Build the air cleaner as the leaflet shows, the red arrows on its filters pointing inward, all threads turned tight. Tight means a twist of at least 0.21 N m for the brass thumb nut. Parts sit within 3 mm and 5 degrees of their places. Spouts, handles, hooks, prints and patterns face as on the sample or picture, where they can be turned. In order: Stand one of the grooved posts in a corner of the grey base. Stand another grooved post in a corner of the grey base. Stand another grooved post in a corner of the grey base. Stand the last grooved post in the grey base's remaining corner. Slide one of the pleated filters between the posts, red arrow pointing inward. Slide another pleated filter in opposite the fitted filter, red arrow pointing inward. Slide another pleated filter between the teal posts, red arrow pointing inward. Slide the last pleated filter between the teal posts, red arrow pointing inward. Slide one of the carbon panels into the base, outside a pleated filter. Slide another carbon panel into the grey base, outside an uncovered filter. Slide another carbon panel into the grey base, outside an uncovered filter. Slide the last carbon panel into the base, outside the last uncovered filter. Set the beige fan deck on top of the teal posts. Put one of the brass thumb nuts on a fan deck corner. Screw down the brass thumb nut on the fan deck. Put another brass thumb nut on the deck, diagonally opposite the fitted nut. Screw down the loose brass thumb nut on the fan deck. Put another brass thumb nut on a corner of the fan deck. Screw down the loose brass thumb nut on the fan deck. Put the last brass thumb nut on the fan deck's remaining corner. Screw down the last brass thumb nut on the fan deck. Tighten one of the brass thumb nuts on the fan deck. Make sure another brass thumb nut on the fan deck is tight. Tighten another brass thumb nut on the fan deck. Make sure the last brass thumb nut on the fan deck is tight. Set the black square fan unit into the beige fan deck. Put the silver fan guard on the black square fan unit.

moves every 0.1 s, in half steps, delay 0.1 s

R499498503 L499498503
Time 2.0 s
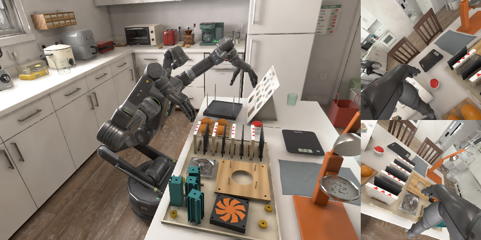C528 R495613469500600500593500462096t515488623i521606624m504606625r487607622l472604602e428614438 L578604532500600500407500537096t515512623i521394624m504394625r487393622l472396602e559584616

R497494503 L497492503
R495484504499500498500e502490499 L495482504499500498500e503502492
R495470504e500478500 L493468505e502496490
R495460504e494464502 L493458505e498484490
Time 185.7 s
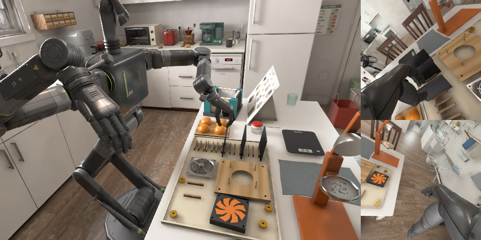C528 R455574367500600500578500437096t515488623i521606624m504606625r487607622l472604602e367564376 L547637487500600500404500527019t515471625i524436625m506437625r490460566l479461560e528574571

hold
L514514500500496502500
L524530500
L522538500500496500500
L510534502
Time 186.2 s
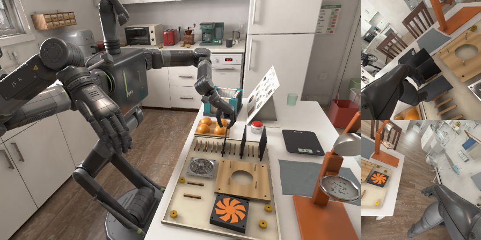C528 R455574367500600500578500437096t515488623i521606624m504606625r487607622l472604602e367564376 L549641486499600501403499525019t515471625i524436625m506437625r490460566l479461560e528577570

L502522500
hold
L500500502
hold
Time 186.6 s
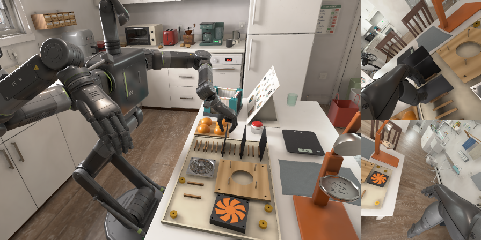C528 R455574367500600500578500437096t515488623i521606624m504606625r487607622l472604602e367564376 L550645486500600500403500524019t515471625i524436625m506437625r490460566l479461560e528579570

hold
hold
Lt500494500i500505500m500504500
hold
Lt500494500i500505500m500504500
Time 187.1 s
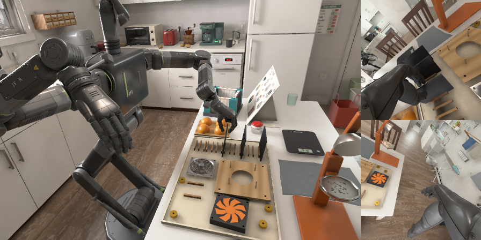C528 R455574367500600500578500437096t515488623i521606624m504606625r487607622l472604602e367564376 L550645486500600500403500524012t515467625i524440625m506439625r490460566l479461560e528579570

Lt500495500i500505500m500504500
Lt500495500i500505500m500504500
Lt500495500i500506500m500504500
Lt500499499i500501499m500505500
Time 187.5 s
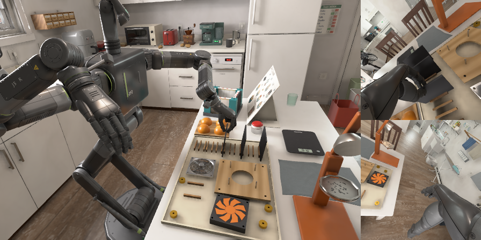C528 R455574367500600500578500437096t515488623i521606624m504606625r487607622l472604602e367564376 L550645486500600500403500524003t515463625i524445626m507444625r490460566l479461560e528579570

Lt500496499i499502499m500501500
Lt501491497i499504499m499502499r500500498l500500499
Lt501486495i499506498m499503497r500500497l501500497
L502486502m499504497
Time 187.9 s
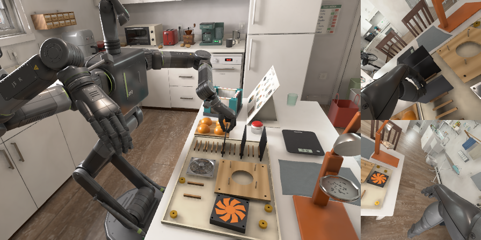C528 R455574367500600500578500437096t515488623i521606624m504606625r487607622l472604602e367564376 L550645486500600501403500524002t515461624i524445626m506444625r490460564l479461558e528579570

L502460502i498507497m500505497r500500497l501499497
L502430500t501488496r500500497e503458507
L500406500r500500497l500500498e503446507
L503400519500496500500r500500497l500500498e497446520
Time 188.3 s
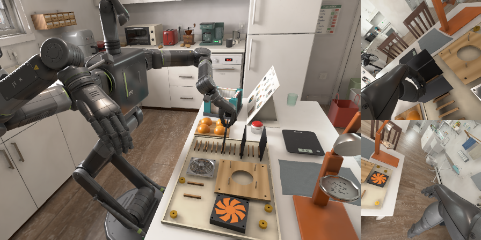C528 R455575367500600500578500437096t515488623i521606624m504606625r487607622l472604602e367564376 L550630486500600500403500524001t515461624i524445626m506444625r490460561l479460555e528572571

L503410549500490502500e486454544
L507428574500480500500r500499497l500499498
L505452584500470500500
L505466584502464500500
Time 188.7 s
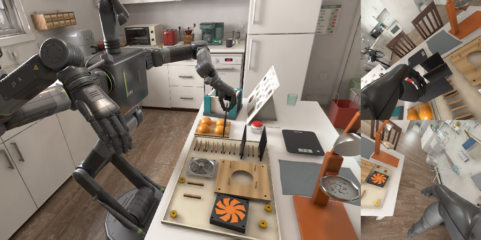C528 R455574368500600500578500437096t515488623i521606624m504606625r487607622l472604602e367563376 L551618499500600500401500511001t515461624i524445626m506444625r491459558l479459553e525565581

L508472581502462500500r499499499l500499498
L508474581502460500500e479484541
L508478583500460500500
L508480583500460500500r500499499
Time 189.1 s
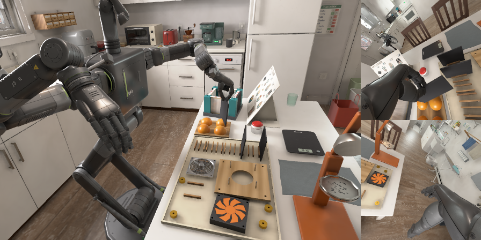C528 R455574367500600500578500437096t515488623i521606624m504606625r487607622l472604602e366563376 L552612517500600500402500480001t515461624i524445625m506444625r490458557l478458551e520562590

L506482582502462500500
L506480580502462500500
L508480581502460500500
L508480581502460500500
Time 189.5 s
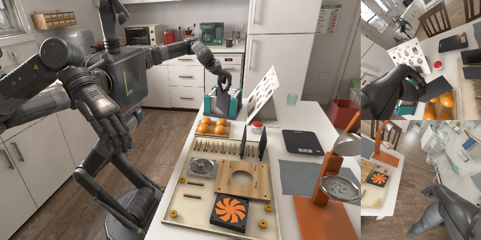C528 R455574368500600500578500437096t515488623i521606624m504606625r487607622l472604602e366563376 L553609531500600501409501458001t515461624i524445625m506444625r490458556l478458551e515562598

L508480583502460500500
L508480581500462498500
L508480581500462498500e472494534
L508480583500460498500e472494530
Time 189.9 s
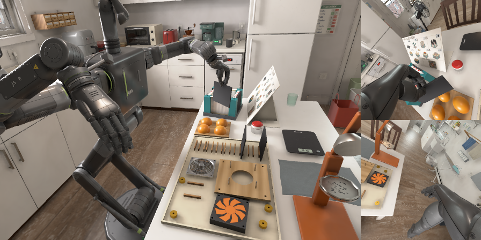C528 R455574368500600500578500437096t515488623i521606624m504606625r487607622l472604602e367563376 L554605548501600501424501435001t515461624i524445625m506444625r490458556l478458551e509562605

L506482580502460500500e471496523
L506484580502462500500
L508486581500462500500
Re500502500 L508494583500466500500e469500527
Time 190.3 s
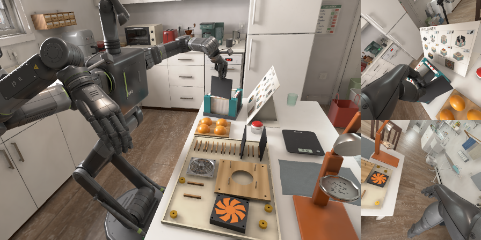C528 R454574368500600500578500437096t515488623i521606624m504606625r487607622l472604602e367564376 L556601565501600502445502416001t515461624i524445625m506444625r490458556l478458551e503562611

L507504585502472500500e464502530
L506514568502482498500
L506526538
L504528513500498500500
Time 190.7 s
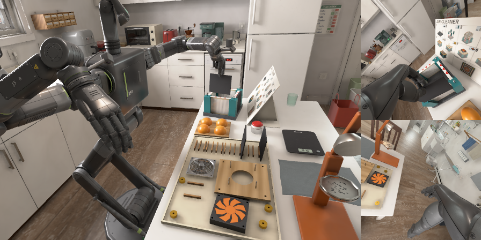C528 R454574368500600500578500437096t515488623i521606624m504606625r487607622l472604602e367564376 L557605578501600502457502410001t515461624i524445625m506444625r490458556l478458551e497563615

L502516500
hold
hold
hold
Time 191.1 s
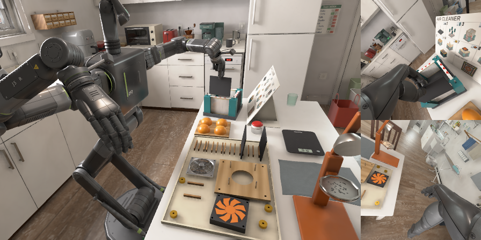C528 R454574368500600500578500437096t515488623i521606624m504606625r487607622l472604602e367564376 L556606578501600502458502409001t515461624i524445625m506444625r490458556l478458551e497563616

hold
hold
L502500498
L503500496
hold
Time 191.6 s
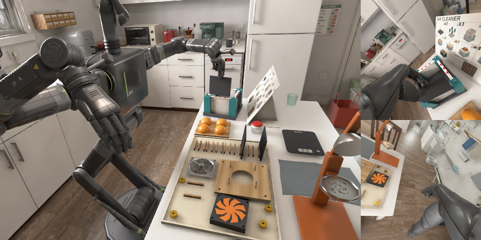C528 R454574368500600500578500437096t515488623i521606624m504606625r487607622l472604602e367564376 L556606578501600502457502410001t515461624i524445625m506444625r490458556l478458551e497563616

L502498498
hold
hold
L505512497506494501500
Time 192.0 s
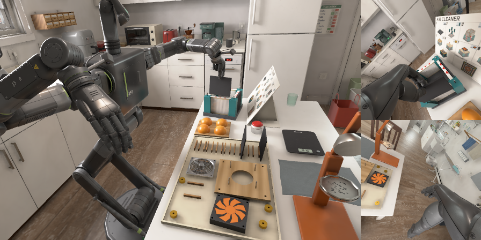C528 R454574368500600500578500437096t515488623i521606624m504606625r487607622l472604602e367564376 L557606578501600502458502409001t515461624i524445625m506444625r490458556l478458551e497563616

L505522493512490502500
L505520493510492502500
L503508496
hold
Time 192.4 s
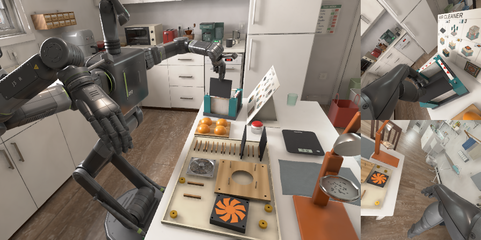C528 R455574368500600500578500437096t515488623i521606624m504606625r487607622l472604602e367564376 L557610577500600508462507408001t515461624i524445625m506444625r490458556l478458551e501563613

hold
hold
hold
hold
L502502500502500500500
